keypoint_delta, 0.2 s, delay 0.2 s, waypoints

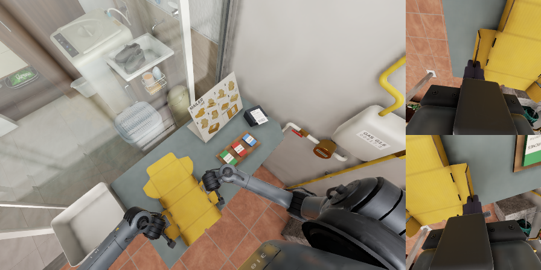R 54 891 140, 9 99 6, 79 -11 61, 2. L -199 891 -54, -9 99 -8, 79 11 60, 4. Base. Camera 1894, 0 89 45, 100 0 0

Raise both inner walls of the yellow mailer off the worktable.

R551506539431490448475508482 L449506461567489553524508520 B501499500
